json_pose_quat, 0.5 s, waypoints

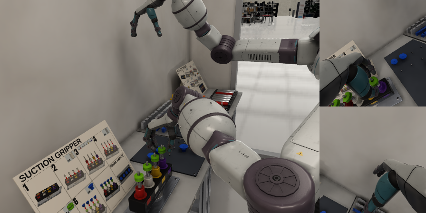R 836 -53 582, 0 0 -100, 100 0 0, 119, tips 21 -14 152, 30 130 154, 6 130 155. L 625 268 166, 0 0 -100, -100 0 0, 42, tips 21 -27 153, 34 -89 155, 9 -89 154. Base. Camera 262 1032 670, 40 -84 -36, -91 -42 -4
{"right": {"position": [0.836, -0.053, 0.582], "rotation": [0.002, 0.707, 0.707, 0.000], "gripper": 0.119, "thumb": [0.021, -0.014, 0.152], "index": [0.030, 0.130, 0.154], "middle": [0.006, 0.130, 0.155]}, "left": {"position": [0.625, 0.268, 0.166], "rotation": [0.000, 0.706, -0.708, -0.002], "gripper": 0.042, "thumb": [0.021, -0.027, 0.153], "index": [0.034, -0.089, 0.155], "middle": [0.009, -0.089, 0.154]}, "base": [0.000, 0.000, 0.000]}

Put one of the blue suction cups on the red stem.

{"right": {"position": [0.836, -0.054, 0.583], "rotation": [0.000, 0.707, 0.707, 0.000]}, "left": {"position": [0.662, 0.227, 0.187], "gripper": 0.051, "thumb": [0.021, -0.021, 0.153], "index": [0.034, -0.094, 0.155], "middle": [0.009, -0.095, 0.154]}, "base": [0.000, 0.000, -0.001]}
